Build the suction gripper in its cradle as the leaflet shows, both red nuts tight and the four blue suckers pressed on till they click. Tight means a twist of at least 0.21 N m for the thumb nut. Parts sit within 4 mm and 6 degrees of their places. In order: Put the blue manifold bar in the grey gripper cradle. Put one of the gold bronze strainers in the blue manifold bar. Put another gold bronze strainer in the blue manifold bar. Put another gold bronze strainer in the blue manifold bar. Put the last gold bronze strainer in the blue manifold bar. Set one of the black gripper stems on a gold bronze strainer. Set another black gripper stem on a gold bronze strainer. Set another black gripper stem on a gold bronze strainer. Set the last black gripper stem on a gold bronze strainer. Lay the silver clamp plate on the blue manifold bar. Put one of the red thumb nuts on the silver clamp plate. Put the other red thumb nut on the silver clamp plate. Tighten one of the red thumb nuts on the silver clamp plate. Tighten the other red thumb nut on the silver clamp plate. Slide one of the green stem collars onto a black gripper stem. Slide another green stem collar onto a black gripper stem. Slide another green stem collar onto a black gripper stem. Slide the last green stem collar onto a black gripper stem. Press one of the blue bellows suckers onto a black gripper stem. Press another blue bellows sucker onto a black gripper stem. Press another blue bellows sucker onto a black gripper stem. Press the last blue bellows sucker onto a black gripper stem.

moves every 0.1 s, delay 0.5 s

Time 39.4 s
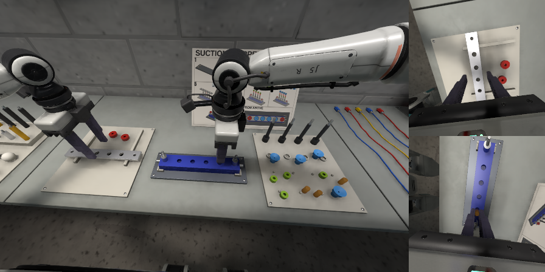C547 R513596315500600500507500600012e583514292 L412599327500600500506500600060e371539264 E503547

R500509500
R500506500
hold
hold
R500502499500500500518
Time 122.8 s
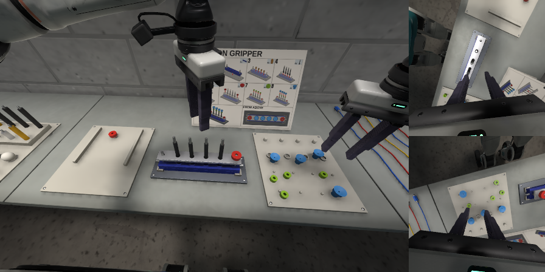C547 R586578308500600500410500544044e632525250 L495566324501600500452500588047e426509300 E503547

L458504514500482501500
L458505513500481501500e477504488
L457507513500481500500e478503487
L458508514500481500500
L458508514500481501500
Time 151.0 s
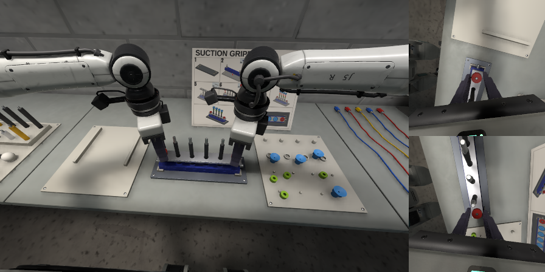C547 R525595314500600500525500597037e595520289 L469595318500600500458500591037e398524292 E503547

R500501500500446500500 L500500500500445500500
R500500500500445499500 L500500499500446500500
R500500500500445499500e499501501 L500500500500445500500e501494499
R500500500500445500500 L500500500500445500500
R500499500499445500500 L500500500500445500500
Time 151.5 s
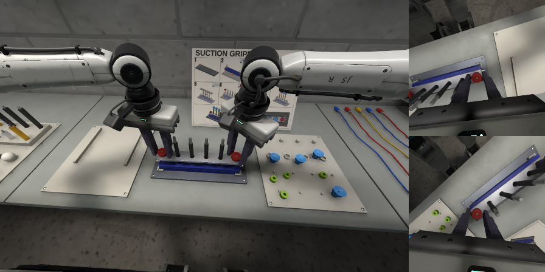C547 R525595315500600500429500570037e596523290 L469595318500600500400500509037e398522292 E503547

R500500500499449500500 L500500500500449500500e501494499
R500500500500468500500 L500500500500468500500
hold
hold
R500500500500500500463 L500500500500500499463
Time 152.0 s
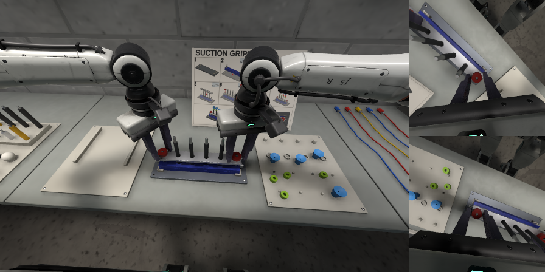C547 R525595315500600501404500473037e596525290 L469595318500600500442500419037e399519292 E503547

hold
hold
hold
hold
hold
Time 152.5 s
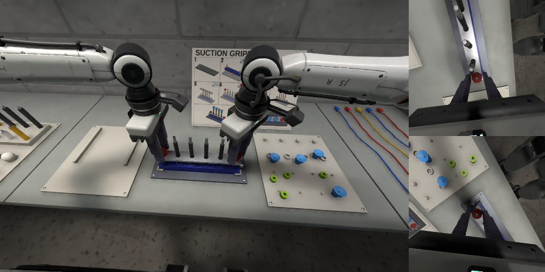C547 R525595315500600500428500431037e596526290 L469595318500600500487500401037e399517292 E503547

hold
hold
hold
hold
R500500500500523500500 L500500501500523500500
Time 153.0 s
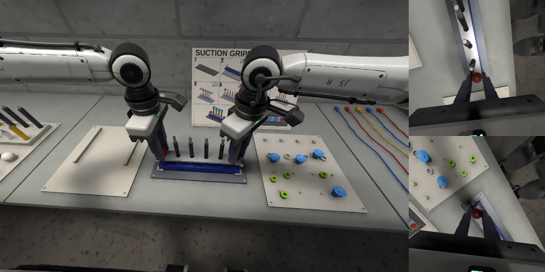C547 R525595314500600500428500431029e596526290 L469595318500600500488500401028e399517291 E503547

R500501500500547500500 L500500501500547500500
R500501500500555500500e500493499 L500500501500555500500
R500501500500555500500 L500500500500555500500
R500501500500555500500 L500500500500555500500e501502501
R500501500500555500500 L500500500500555500500
R500501500500555500500 L500500500500555500500
R500501500500555500500 L500500500500555500500e499502500
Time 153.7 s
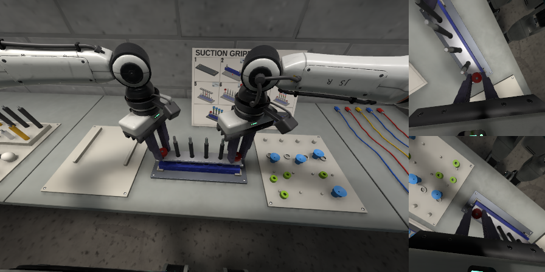C547 R525595315500600500405500469028e596526290 L469595318500600500445500416028e399519292 E503547

R501501500500555500500 L500500500500555500500
R501501500500555500500 L500501500500555500500
R501501500500555500500e498492499 L500501500500555500500
R501501500500555500500 L500501500500555500500
R501501500500555500500 L500501500500555500500e499502500
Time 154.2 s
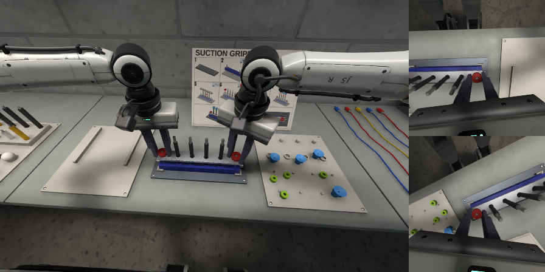C547 R525595315500600500426500567028e596523290 L469595318500600500400500505028e399522292 E503547

R501501500500555500500 L500501500500555500500
R501501500500555500500 L500501500500555500500
R501501499500555500500 L500501500500555500500e499503500
R501501499500555500500 L500501500500555500500
R500501499500555500500 L500501500500555500500
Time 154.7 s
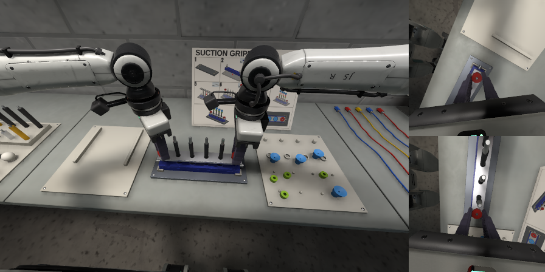C547 R525595315500600500521500598028e595520289 L469595318500600500454500589028e399524293 E503547

R500502499500555500500e497492499 L500501500500555500500e499503500
R500502499500555500500 L500501500499555500500
R500502499500555500500 L500501500499555500500
R500502499499555500500 L500501500500555500500e500502500
R500502499500555500500e497491498 L500501500500555500500
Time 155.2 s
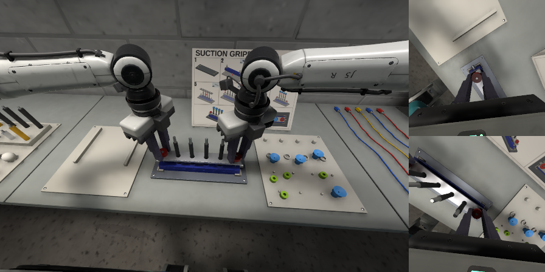C547 R525595315500600501595500531028e595517289 L469595318500600500554500584028e398525293 E503547

R500502499500555500500 L500501500500555500500
R500502499500555500500 L500501500500555500500
R500502499500551500510 L500501500500552500510e500501500
R500502500500532500509 L500501500500532500508
L500501500500511500500
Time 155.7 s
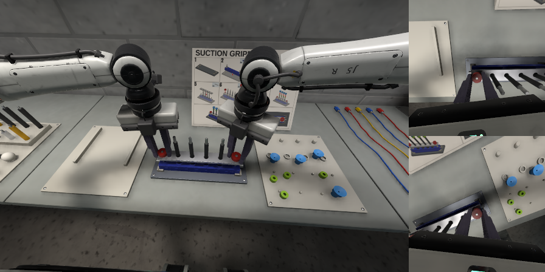C547 R525595315500600500574500433028e594513288 L469595318500600500600500496028e398527293 E503547

hold
hold
L500500500
hold
hold
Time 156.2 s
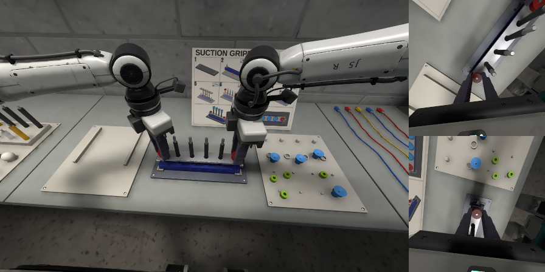C547 R525595315501600500503500400032e592509287 L469595318500600500566500425032e398528293 E503547

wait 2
R500500500500479500500 L500500500500479500500
R500500500500457500500 L500500500500457500500
R500500500500449500500e503506501 L500500500500449500500
R500500500499448500500 L500500500500449500500
R500500500500448500500 L500500500500449500500e501495500
R500500500500448500500 L500500500500449500500
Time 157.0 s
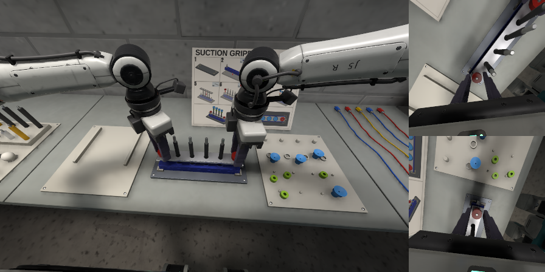C547 R525595315501600500504500400037e592509287 L469595318500600500566500425036e398528293 E503547

R500500500500448500500 L500499500500449500500
R500500500500448500500 L500500500500449500500e501496500
R500500500500448500500 L500500500500449500500
R500500500500449500500 L500500501500449500500
R500500500500449500500e500505501 L500500500500449500500
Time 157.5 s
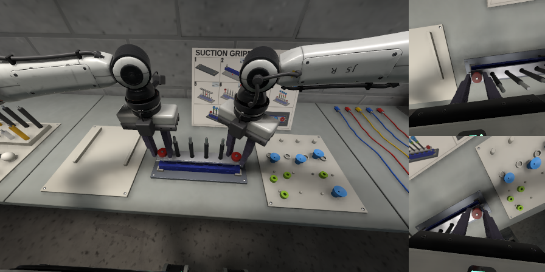C547 R525595315500600500581500442037e594513288 L469596318500600500600500505036e398527293 E503547

R500500500500448500500 L500500500500449500500e502494500
R500500500500448500500 L500500500500450500500
R500500500499448500500 L500500500500450500500
R500500500499448500500 L500500500499449500500
R499500500500449500500e500503501 L500500500499449500500e501496500
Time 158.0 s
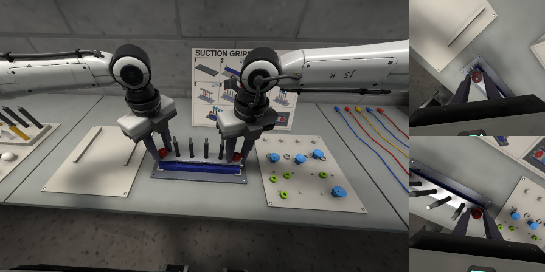C547 R525595315500600500594500535037e595517289 L469595318500600500553500585036e398526293 E503547

R500501499500449500500 L500500500500449500500
R500500500500448500500 L500500500500449500500
R500500500500448500500 L500500500500449500500e500495499
R500500500500448500500 L500500500500449500500
R500500500500448500500 L500499499500449500500
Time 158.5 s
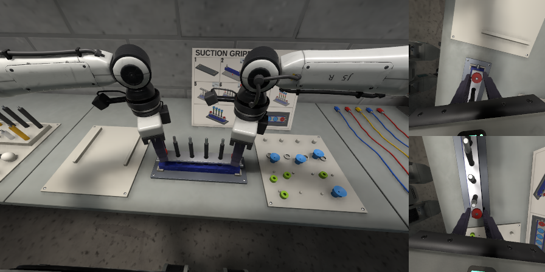C547 R525595315500600500522500598037e595520289 L469595318500600500460500592036e398524292 E503547

R500500500500448500500e500501500 L500500500500449500500
R500500500500449499500 L500500500500449500500e501494499
R500499500500449499500 L500500500500449500500
R500499500500448500500 L500499500500449500500
R500500500500451500500 L500500500500453500500
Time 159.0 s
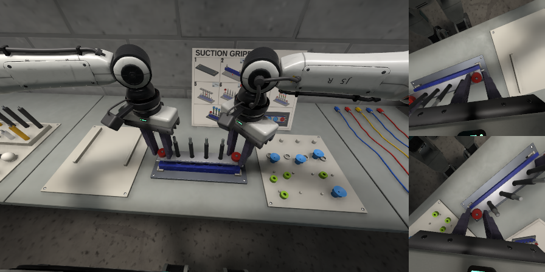C547 R525595314500600500431500572037e596523290 L469595318500600500402500518036e398522292 E503547

R500501500500470500500 L500500500500471500500e500495499
R500501500500490500500 L500500500500490500500
hold
R500500500500500500463 L500500500500500500463
hold
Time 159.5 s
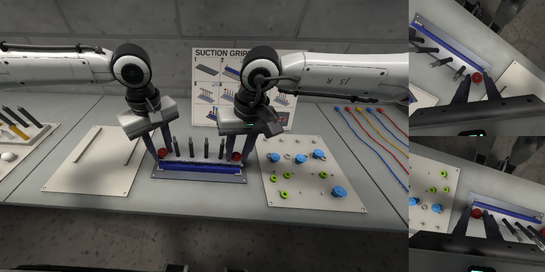C547 R525595315500600500402500482037e596525290 L469595318500600500429500429036e399520292 E503547

hold
hold
hold
hold
hold
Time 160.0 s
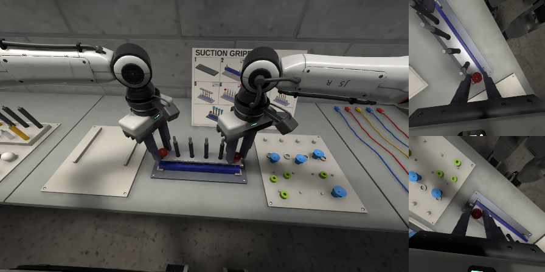C547 R525595314500600500410500457037e596526290 L469595318500600500450500413036e399518292 E503547

hold
R500500500500522500500 L500500500500522500500
R500500500500543500500 L500500500500543500500
R500500500500550500500e498494500 L500500500500550500500
R500500500500551500500 L500500500500550500500
R500500500500551500500 L500500500500551500500e499503500
R500500500500551500500 L500500500500551500500
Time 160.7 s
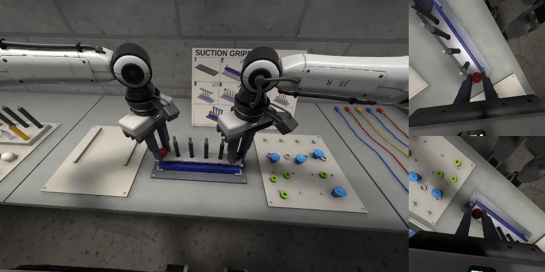C547 R525595315500600500410500457028e596526290 L469595318500600500450500413028e399518292 E503547

R500500500500551500500 L500500500500551500500
R500500500500551500500e499493499 L500501500499551500500e500502501
R500500500500550500500 L500501500499551500500
R500500500500550500500 L500501500500551500500
R500500500500551500500 L500501500500551500500
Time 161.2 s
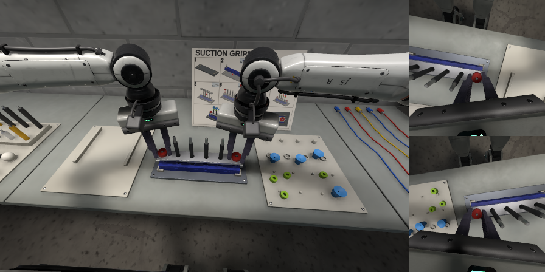C547 R525595315500600500410500544028e596524290 L469595318500600500401500485028e399521292 E503547

R500500500500551500500 L500501500500550500500e499502500
R500500500500551500500 L500501500500550500500
R500500500500551500500 L500501500500551500500
R500500500500551500500e500492498 L500501500500551500500
R500500500501551500500 L500501500500551500500e500501500
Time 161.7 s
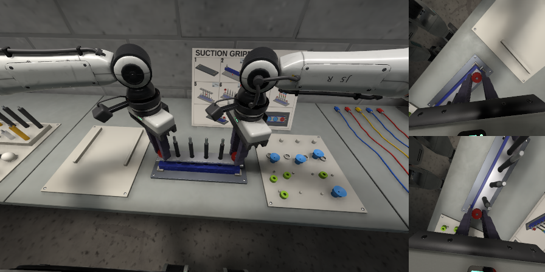C547 R525595315500600500484500599028e595521289 L469595318500600500432500573028e398523293 E503547

R500500500501551500500 L500501500500551500500
R500500500500551500500 L500501500500551500500
R500500500500550500500 L500501500500551500500
R500500500500551500500 L500501500500551500500e500501500
R500500500500552500500 L500501500500551500500
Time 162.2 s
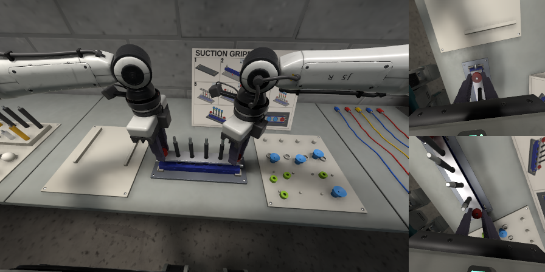C547 R525595315500600500573500569028e595518289 L469595318500600500521500598028e398525293 E503547

R500500500500552500500e497490498 L500501500500552500500
R500500500500552500500 L500501500499553500500
R500500500500549500500 L500501500499550500500
R501500500500531499500 L500501500500531500500
R500500500500512499500
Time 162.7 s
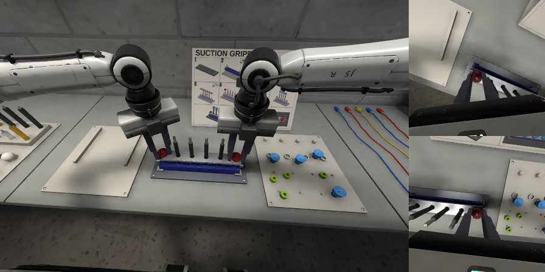C547 R525595315500600500598500480028e594515288 L469595318500600500592500539028e398527293 E503547

R500500500500504500500 L500500500500503500500
hold
hold
R501500500500502500510 L500500500500502500510
hold
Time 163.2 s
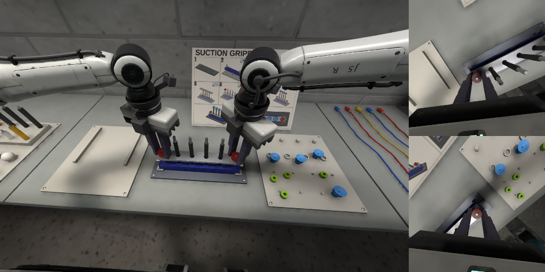C547 R525595314500600500553500415028e593511288 L469595318500600500591500459028e398528293 E503547

hold
hold
hold
hold
hold
hold
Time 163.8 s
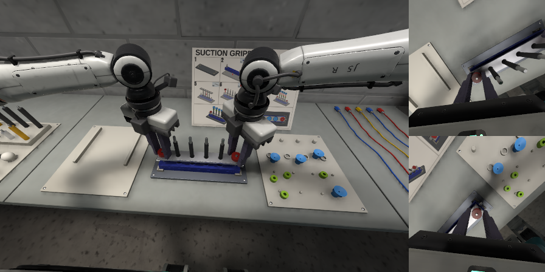C547 R525595314500600500550500414038e593511288 L469595318500600500591500458029e398528293 E503547

R499490500 L500489500e500491499
R500481500500499500500 L500478500
R502479499500494500500 L500470500
R504482499500488500493 L499467499500499500500
R508485497499484500500 L492469500500494500500
R511487496499482500500 L482474500500488500500
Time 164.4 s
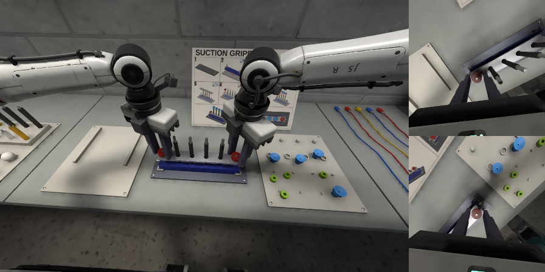C547 R525595314500600500550500413038e593511288 L469595318500600499590500456038e398528293 E503547

R513489495500481500500 L472479499500484500500
R514491494500481500500 L465483499500482500500e476493479
R515492494500482500500 L461486499499481500500
R516494494500482500500 L460489499499481501500
R517496495500482499500 L459494499500482501500
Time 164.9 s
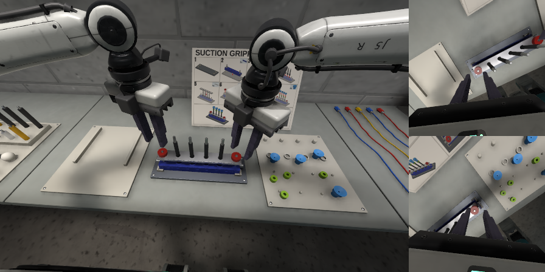C547 R528585314500600500565500424038e595508285 L466579318500600500593500462038e397521291 E503547

R517498494500481499500 L459497498500482500500
R517501494500481500500 L458501498500482500500
R517503494499482500500 L459505499500482501500
R516505494499482500500 L460509499500481501500
R515508494500482500500e512505490 L460512499500481501500e485507475
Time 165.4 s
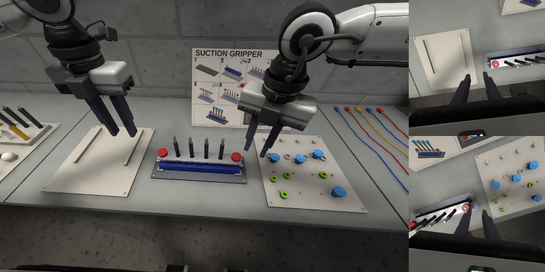C547 R536580310500600501588500452031e604509280 L446571318500600500600500496038e385519280 E503547

R515509495500482500500 L463516499500482501500
R515509495500481499500 L468519499500484500500
R514511495500481499500 L480524500500488500500
R512512495500482500500 L491526500500493501500
R511514496500482500500 L498523500500497501500
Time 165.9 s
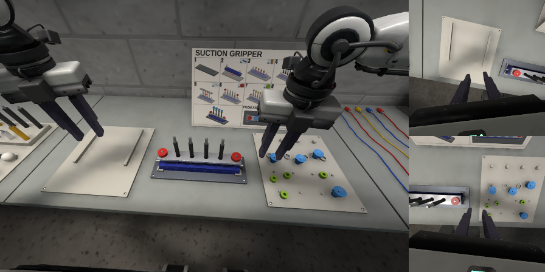C547 R545582307500600500599500486031e612512275 L423573317500600500595499531038e373525266 E503547

R510515497500483500500 L499518500
R506518498500486500500 L499510500
R503522499500490500500 L500503500500500500500
R501521500
R500518500
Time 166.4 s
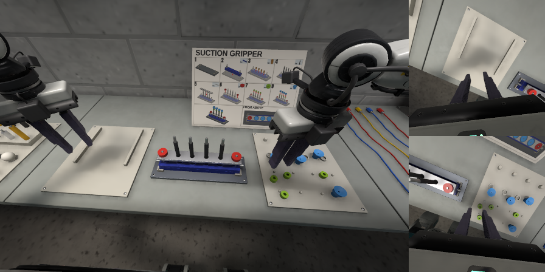C547 R552588304500600500598500521031e619516270 L412585317500600500585500552038e368529257 E503547

R500510500500500500500
R500503500
hold
hold
hold
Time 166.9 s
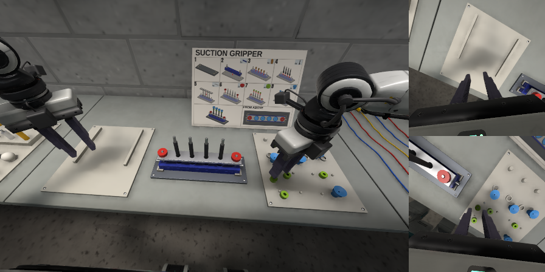C547 R555598304500600500592500539031e621522269 L412589317500600500585500552038e368530256 E503547

R501503501500506500500
R502507503500510500500e499499501
R502512502500507500500
R501515501500503500500
R500518500
R500517500
R500511500
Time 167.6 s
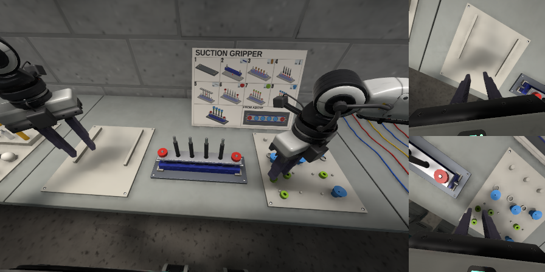C547 R555600304500600500593500536031e621524269 L412589317500600500585500552038e368530256 E503547

hold
hold
R500500500500500500469
hold
hold
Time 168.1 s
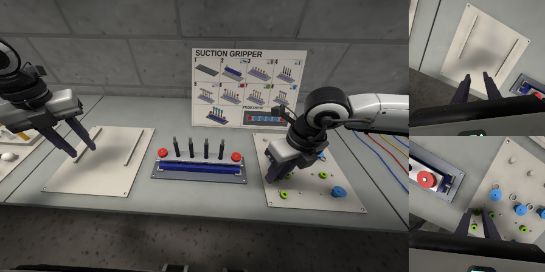C547 R555609305500600500595500530031e621526270 L412589317500600500585500552038e368530256 E503547

hold
hold
hold
hold
hold
R500489500
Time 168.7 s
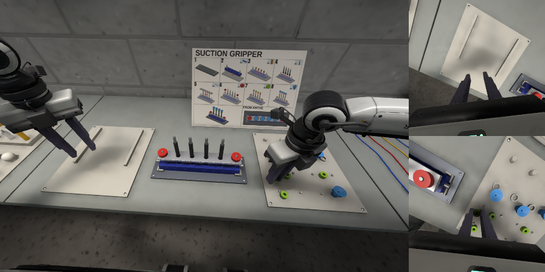C547 R555610305500600500595500530020e621527270 L412589317500600500585500552038e368531256 E503547

R500476500
R500466499500498500500
R499462500500496500500
R496463501500491500500
R492467502499485500500e492483504
R487470504499482500500
R483472505500481500500
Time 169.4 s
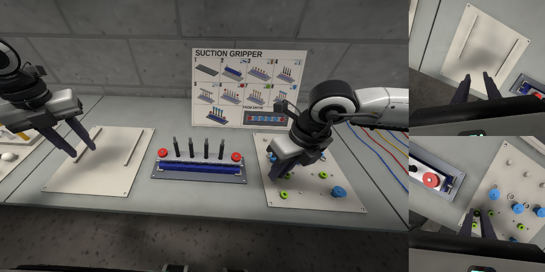C547 R555603305500600500595500530019e621525269 L412589317500600500585500552038e368531256 E503547

R480474504500481500500
R478476505500481500500
R477478506500481500500
R476479506500481500500
R474480507500482500500
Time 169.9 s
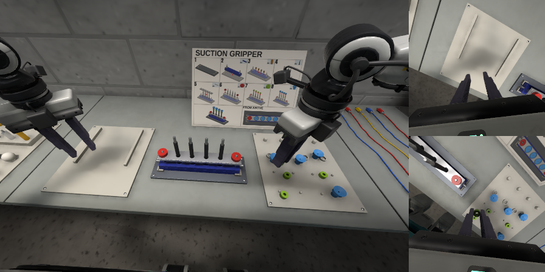C547 R551584306500600500585500552019e619517270 L412589317500600500585500552038e368530256 E503547

R473482507500482500500
R471485507500481500500
R471488507500481500500
R470492508501482500500e472493512
R469496508501482501500
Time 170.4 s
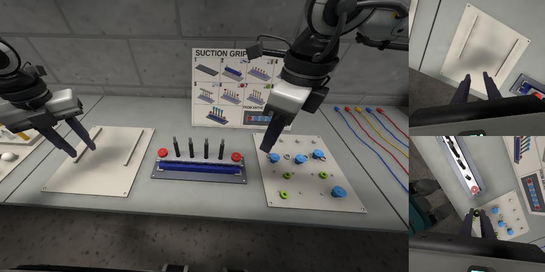C547 R539571309500600500561500580019e608511278 L412589317500600500585500552038e368530256 E503547

R470501508500482501500
R474506507500484500500
R484511504501489500500
R493513502501493501500
R499509500
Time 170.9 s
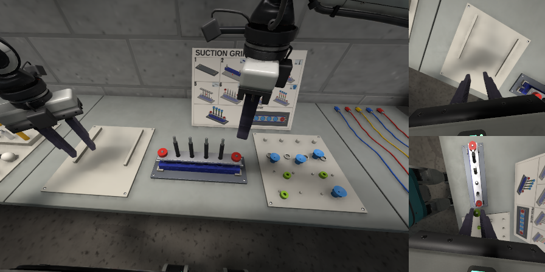C547 R522564313501600500529500596019e593506286 L412589317500600500585500552038e368530256 E503547

hold
R500500500500500500500
hold
hold
hold
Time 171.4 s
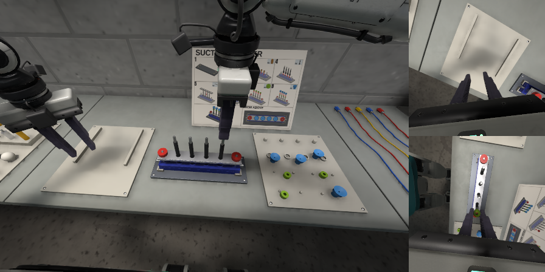C547 R513569315500600500507500600019e584509291 L412589317500600500585500552038e368530256 E503547

R500506500
R500511501
R500513501
R500512500
R501511500
R500511500
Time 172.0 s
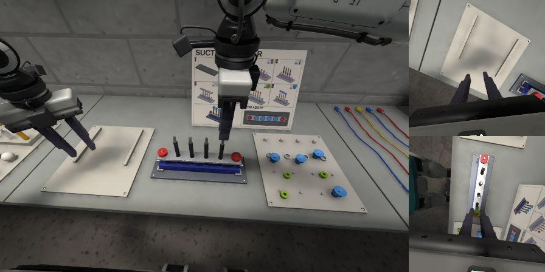C547 R513569315500600501507499600019e584509291 L412589317500600500585500552038e368530256 E503547

R500510500
R500509500
R500505500
R500502500
hold
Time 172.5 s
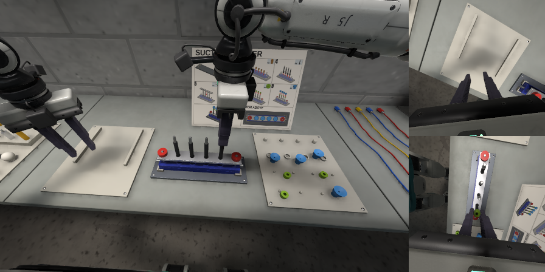C547 R513575315500600501507499600019e584512292 L412589317500600500585500552038e368530256 E503547

hold
R500502500499500500514
hold
hold
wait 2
L500500500
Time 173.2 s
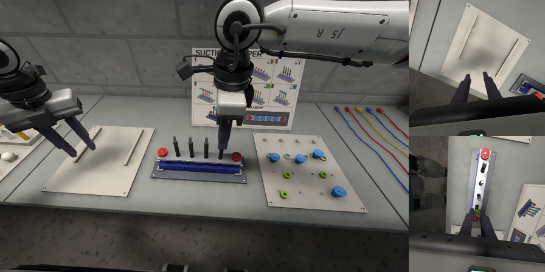C547 R513578315500600501507499600019e585514292 L412589317500600500585500552038e368530256 E503547

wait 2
R500490500
R501480500
R504477498
R510479495500500500497
R524482488500501500500
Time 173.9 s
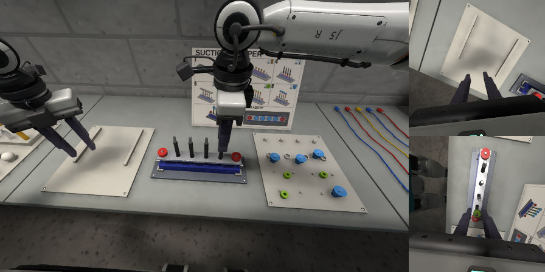C547 R513579315500600500507500600033e585514292 L412589317500600500585500552038e368530256 E503547

R537486481e536492481
R545493477500501500500
R546499477500501499500
R546507477499501499500
R545515477499501499500
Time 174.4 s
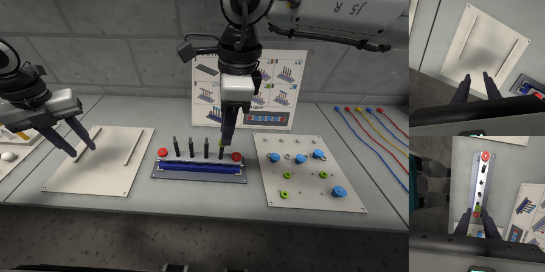C547 R515570314500600500507500600033e586510290 L412589317500600500585500552038e368530256 E503547

R543522478499501500500
R540528480499501500500
R533537484499501499500
R524543487499501499500e520520478
R514544492e511516487
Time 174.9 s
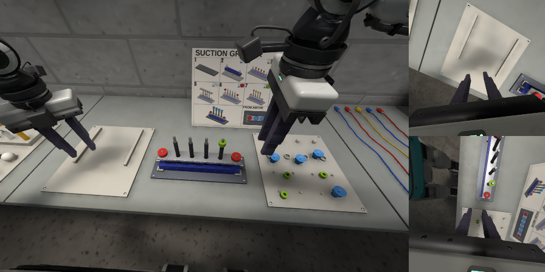C547 R538567303500600501509499600030e609511277 L412589317500600500585500552038e368531256 E503547

R506541497500501499500
R502531500
R500520500
R500510500
hold
